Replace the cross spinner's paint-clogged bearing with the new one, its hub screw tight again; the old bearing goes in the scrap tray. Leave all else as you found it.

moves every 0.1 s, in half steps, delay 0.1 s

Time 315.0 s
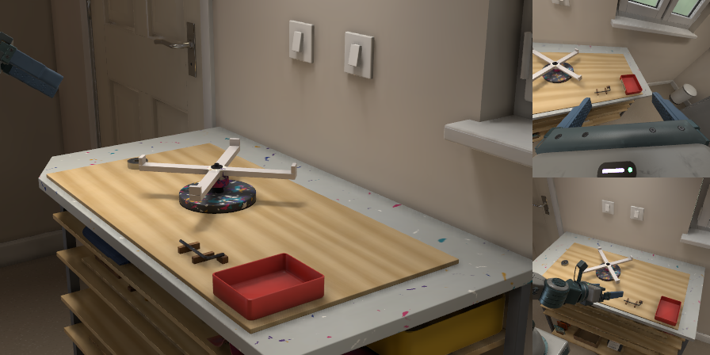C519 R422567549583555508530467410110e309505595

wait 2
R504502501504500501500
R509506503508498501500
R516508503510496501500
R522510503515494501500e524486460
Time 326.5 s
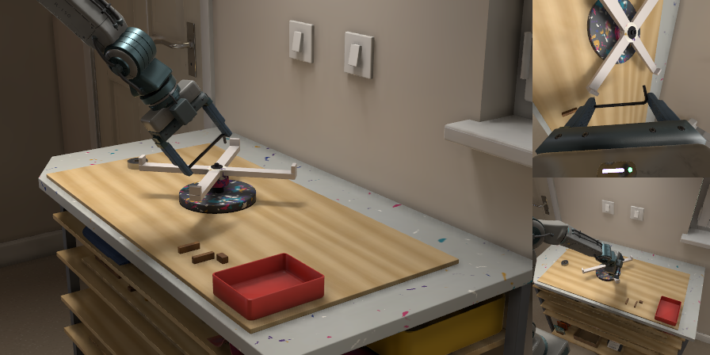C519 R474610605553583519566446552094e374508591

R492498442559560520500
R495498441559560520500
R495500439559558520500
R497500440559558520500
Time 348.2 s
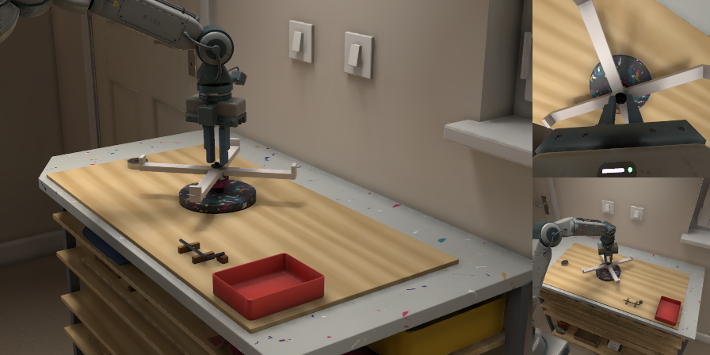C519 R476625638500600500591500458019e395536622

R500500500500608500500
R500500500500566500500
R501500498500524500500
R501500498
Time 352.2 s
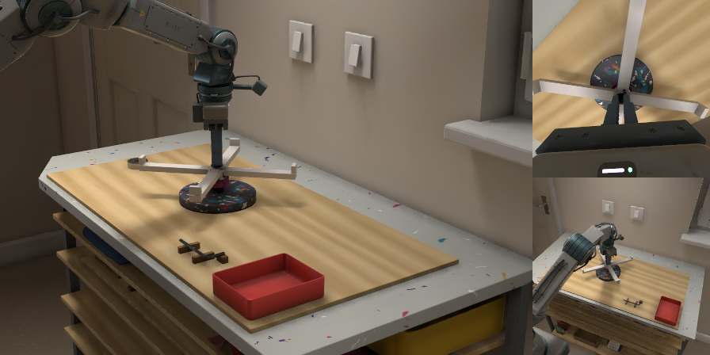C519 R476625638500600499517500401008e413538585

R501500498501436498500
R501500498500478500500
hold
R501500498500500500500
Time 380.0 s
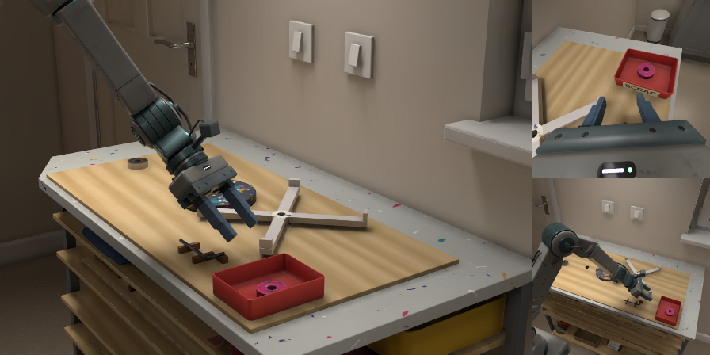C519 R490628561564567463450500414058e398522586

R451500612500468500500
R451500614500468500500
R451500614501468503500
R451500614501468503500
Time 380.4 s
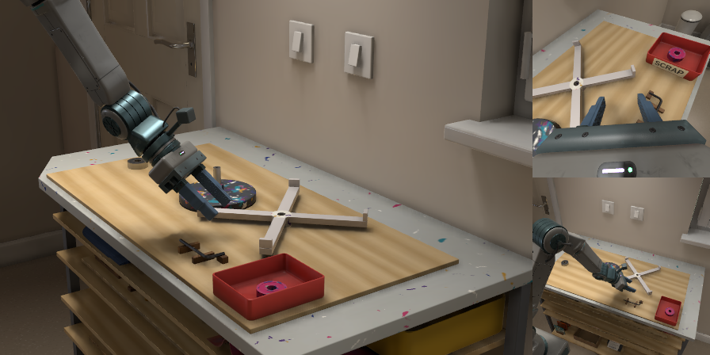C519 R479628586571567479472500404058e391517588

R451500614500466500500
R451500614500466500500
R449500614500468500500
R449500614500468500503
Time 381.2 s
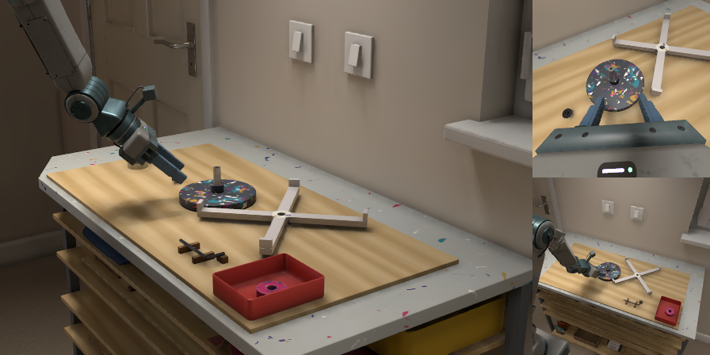C519 R458628634572568515520500402061e383513595

R446500615500466500500
R447500613502466501500
R446500615502468501500
R446500615500468500500
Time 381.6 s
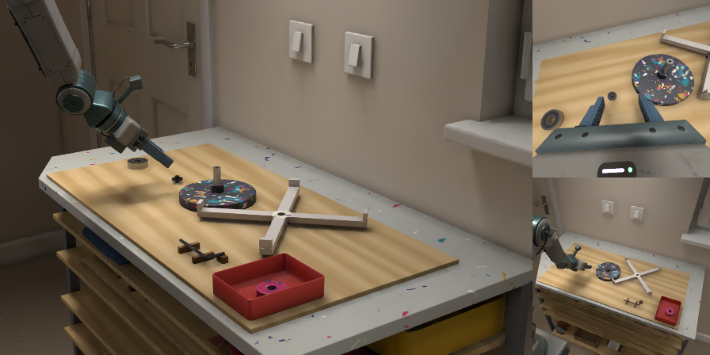C519 R447628659567567532543500410061e381514602

R444500614500466500500
R445498612502466501500
R447500607502468501500
R451502600500470500500
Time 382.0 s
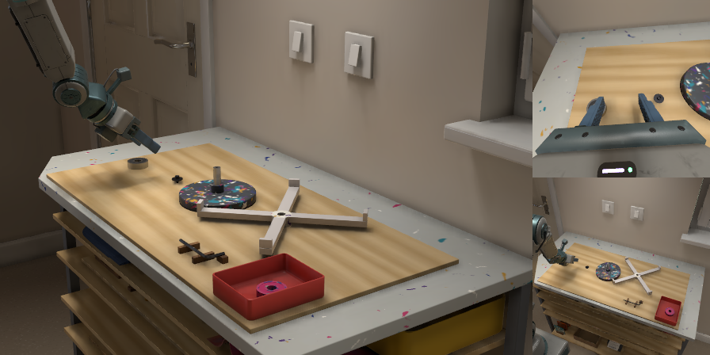C519 R436628683557568547563500422061e381517609

R463514572500478500500
R479524544500488500500
R492520516502494501500
hold
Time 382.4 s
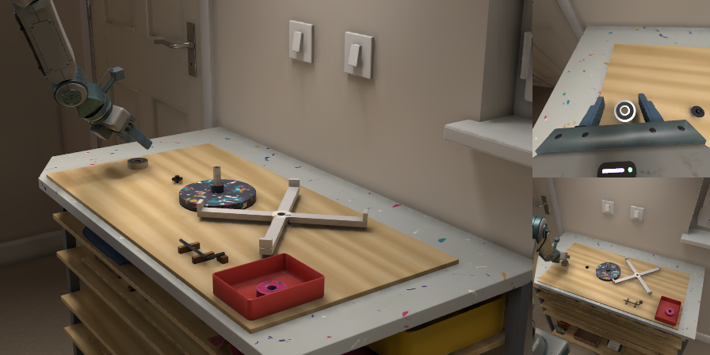C519 R429631697550568554573499432061e383521615

R501500498
hold
R501504498
R501520492500502500500
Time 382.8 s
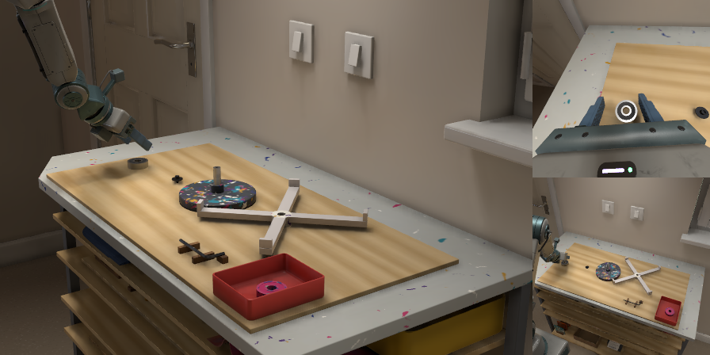C519 R429632697550567555574500432061e384522615

R503538486
R502546488
R503540492500502500500
R501524496
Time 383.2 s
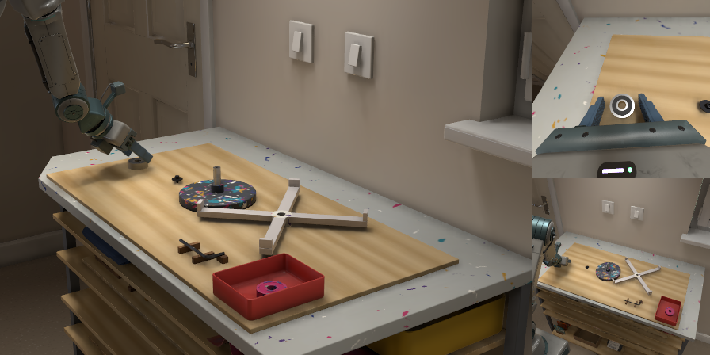C519 R429640695550568554573500432061e389526616

Re497502508
hold
hold
R500500500500500500460
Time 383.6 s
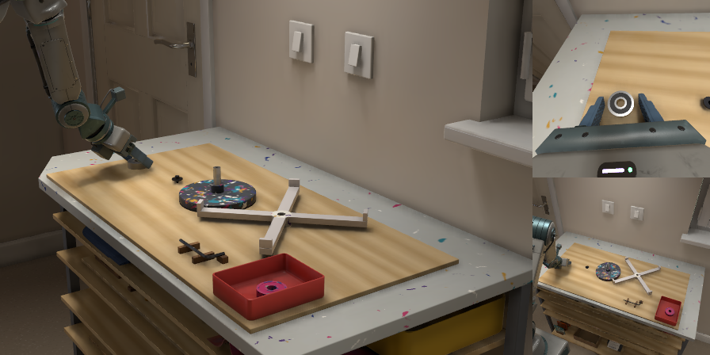C519 R429641695551567554573500431061e390528618

R500500500500500500460
R498500499500500500460
R500500500500500500490
R500496500500500500490
R500482500500500500490
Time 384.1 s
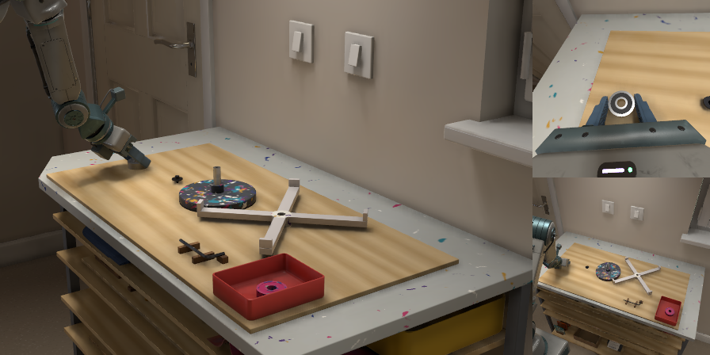C519 R429641695551567554573500431046e390528618

R504464495500502500500
R527458471500514500500
R550460445500528500500
R568466424500538500500
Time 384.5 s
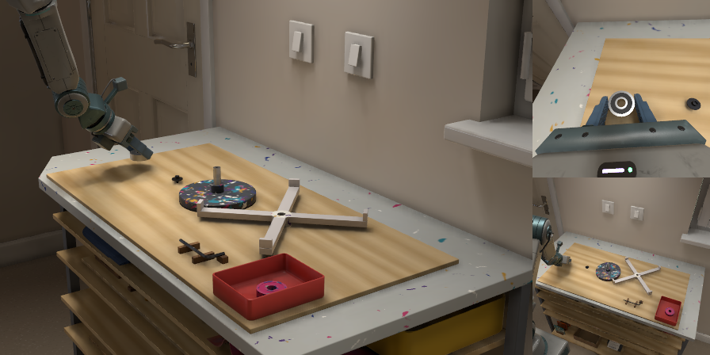C519 R433635691554567550568500426046e386524615

R576468414498544499500
R579470411498548499500
R579470411500548500500
R579470411500546500500
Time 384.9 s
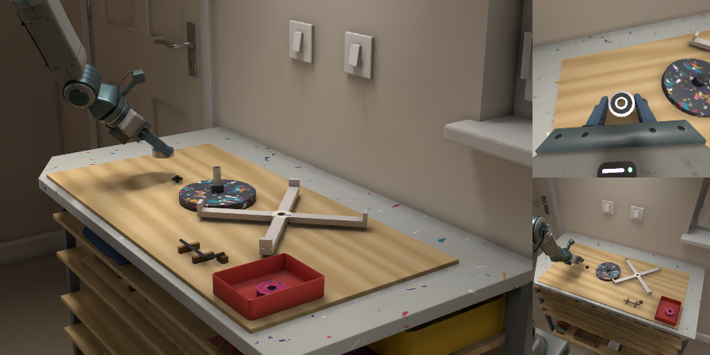C519 R449628672567568530541500409046e381519612

R580470409498546499500
R577470410498546499500
R576470412500546500500
R574472413501544498500
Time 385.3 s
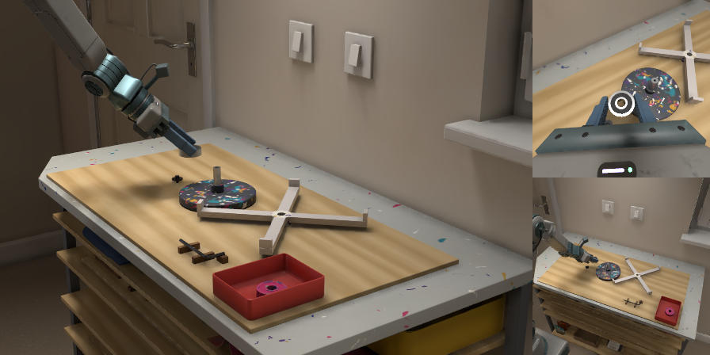C519 R465622653573568506508500400046e379517611

R565480421500540500500
R545502443500530500500
R524522468498516499500
R508522488498506499500
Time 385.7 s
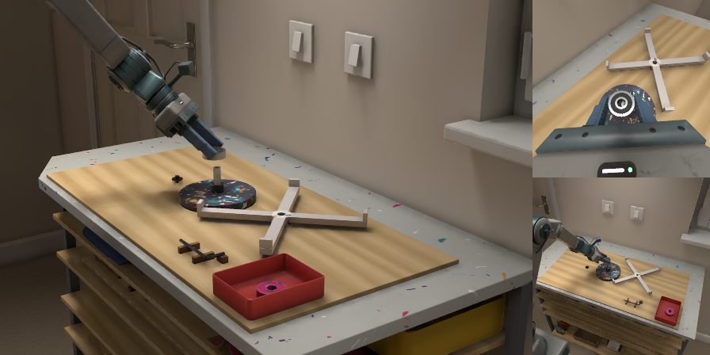C519 R477620638572568487483500402046e383519609

hold
hold
R500498500
R500500500
R502502501
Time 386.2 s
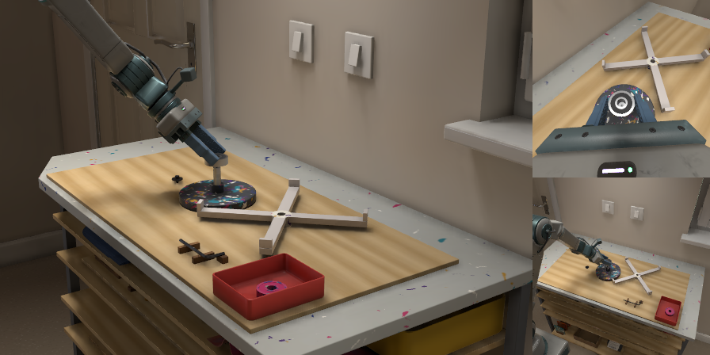C519 R477622638572568486481499402046e385520610

R502506501
R502508501
R500508500
R500508500
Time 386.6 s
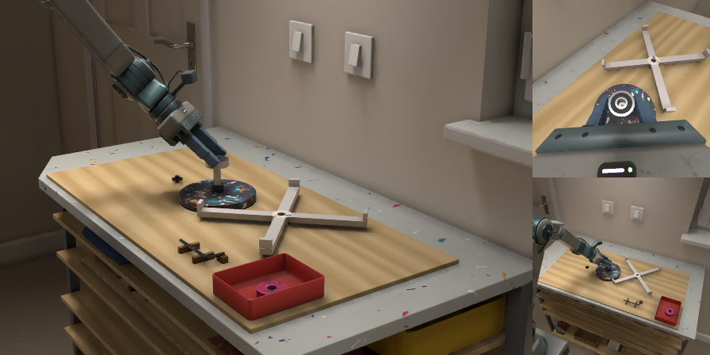C519 R478623638572568486481499402046e386521611

R498510499
R498514499
R498518499
R500526500
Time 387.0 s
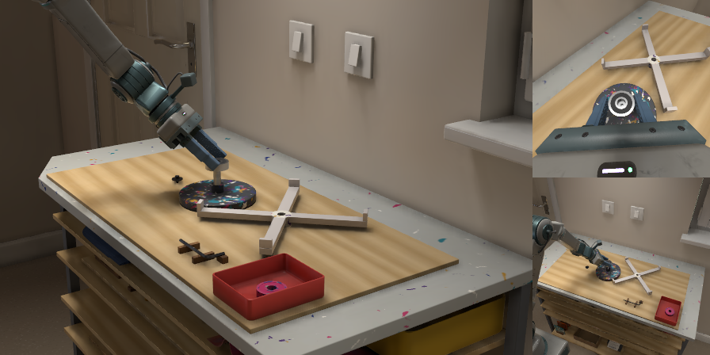C519 R478625638573567486481500402046e386522612

R500532500
R500538500
R500540500
R500534500501500504500
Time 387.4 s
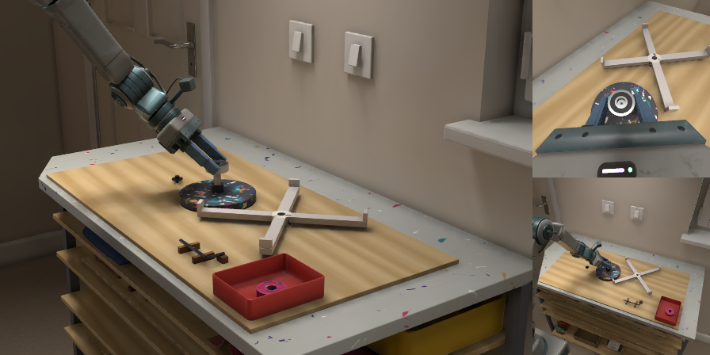C519 R478627638574566486481500402047e387523613

hold
hold
hold
R500512500
R500502500500500506511
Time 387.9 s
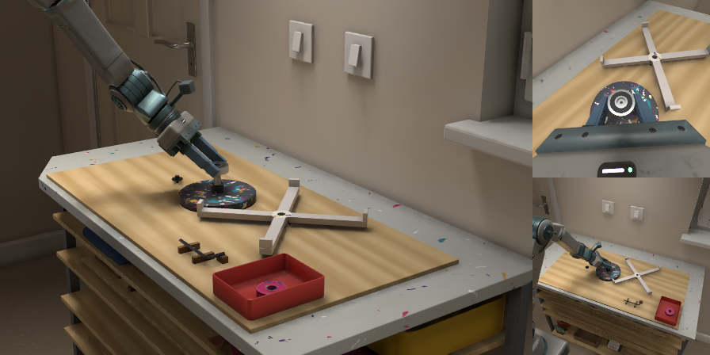C519 R478628638574566486481500402046e387524614

R500500500501500504500
hold
hold
R500498500
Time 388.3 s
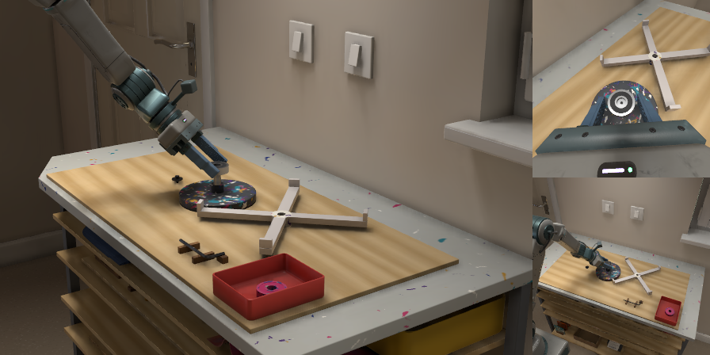C519 R478628638573567486481500402057e387524613

R500486500
R500474500
R500472500
R500478500
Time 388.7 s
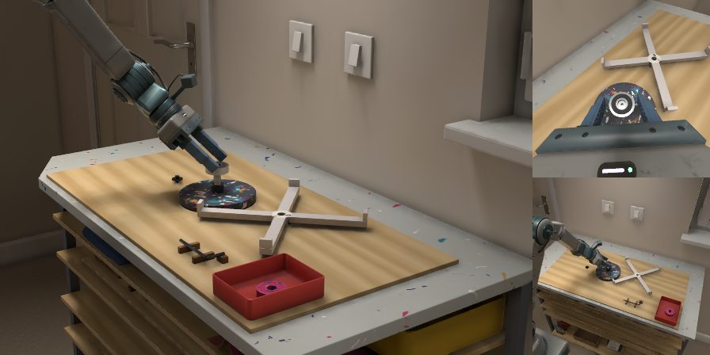C519 R478624638572567486481500402057e386522612

R500488500
hold
hold
R500500500500500500493
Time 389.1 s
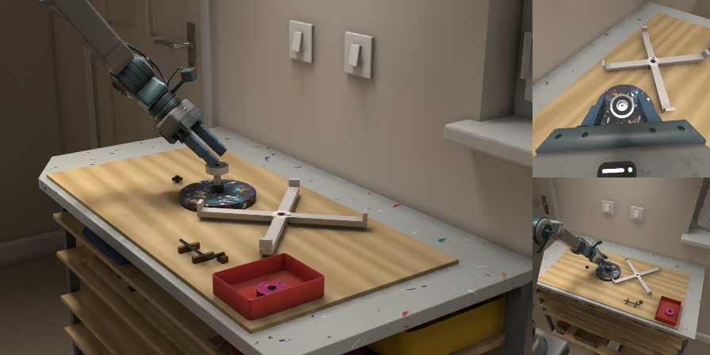C519 R478622638572568486481500402057e385521611

hold
hold
hold
R500500500500500500472
hold
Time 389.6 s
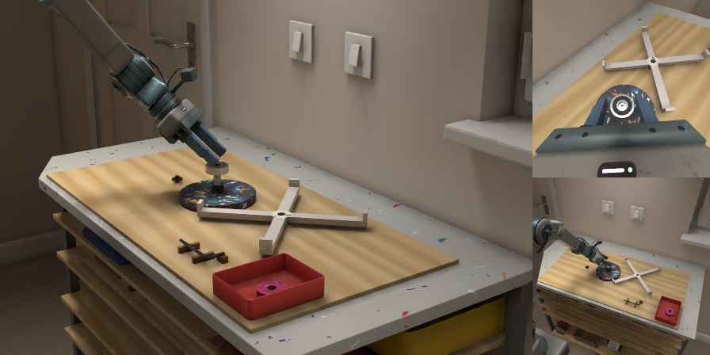C519 R478622638572568486481500402050e385521611

hold
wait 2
R500504500
R501508498
R500514500
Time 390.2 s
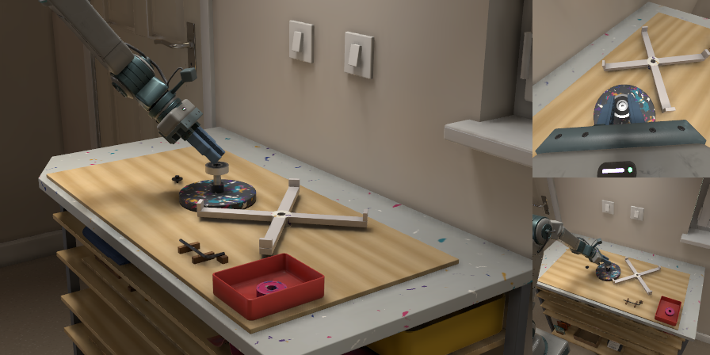C519 R478622638572568486481500402022e385521611

R500516500
R500516500
R498522499
R498530499
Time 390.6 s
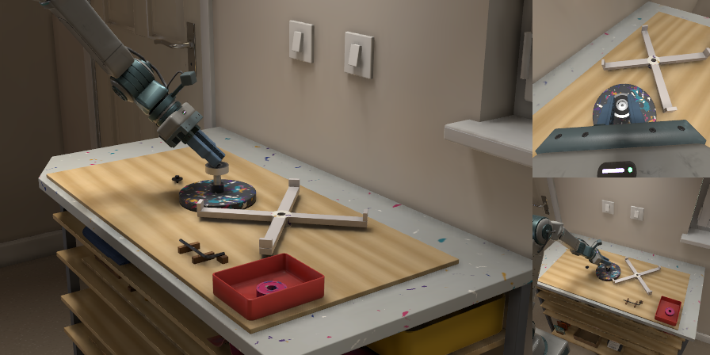C519 R478624638573567486481500402022e386522612

R498536499
R500536500
R498538499
R498544499
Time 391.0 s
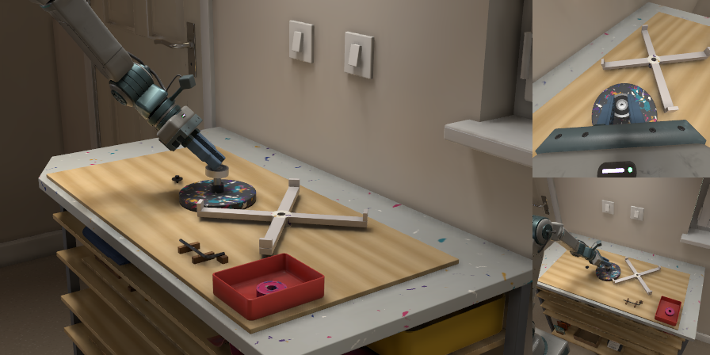C519 R478625638574566486481500402022e386523613

R498552499
R498558499
R500562500
R498558499
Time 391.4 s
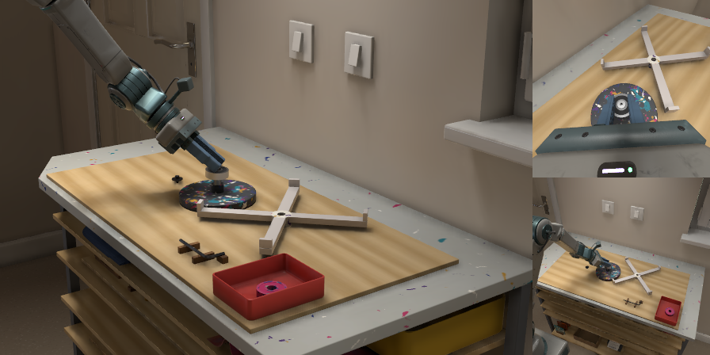C519 R478627638575564486481501402022e387524614

R498540499
R498538499
R498538499
hold
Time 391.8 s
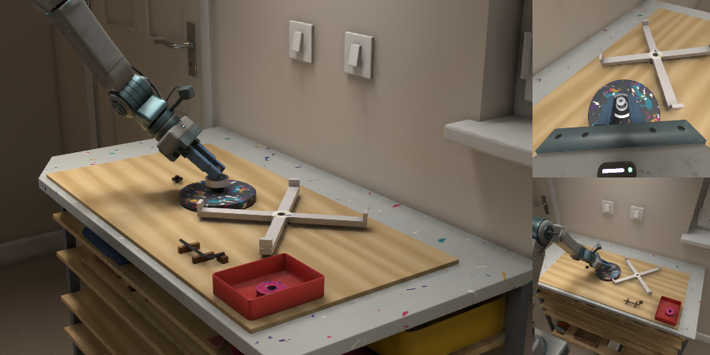C519 R478630638575565486481500402022e388526616

hold
hold
R498514499
R501490498
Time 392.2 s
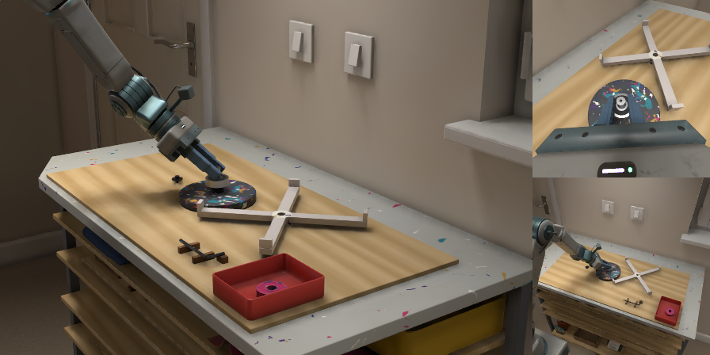C519 R478630638575565486481500402022e388526616

R513460487
R524436472501500503506
R541462446
R559504425500500500505
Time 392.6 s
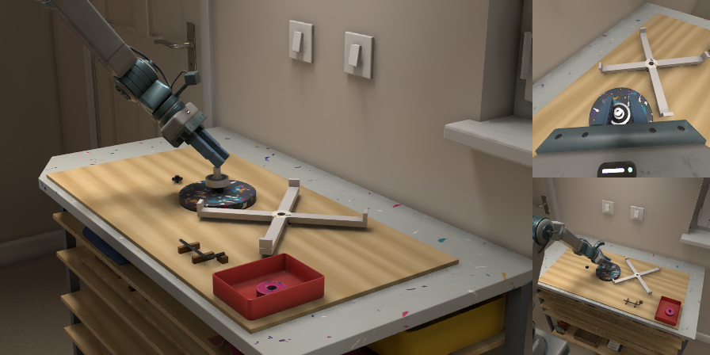C519 R481622634573567486481500402028e386521611

R569526416e543518472
R567526415500500500505
R564524418
R556526428
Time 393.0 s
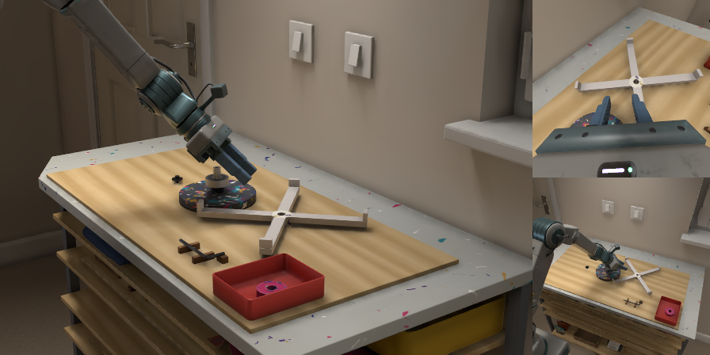C519 R495626616572568485481499402038e394524604

R540528450
R520532471
R508522490
hold
